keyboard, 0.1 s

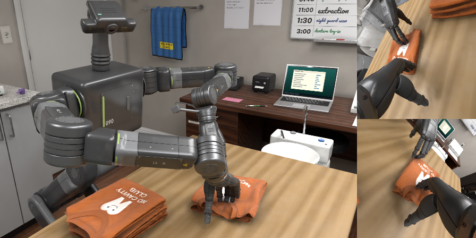R 91 519 733, -2 100 -5, 45 6 89, 96, tips 15 -12 123, 21 99 126, 4 106 125, -12 107 122, -28 103 103. L 83 509 974, -4 98 17, -24 -17 96, 96, tips 15 10 124, 21 -104 125, 4 -104 126, -13 -104 122, -28 -103 103. Base. Camera 543, -1 34 94, 100 2 0

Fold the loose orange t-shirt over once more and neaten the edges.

R> r5 L> r4 middle -1 1 0
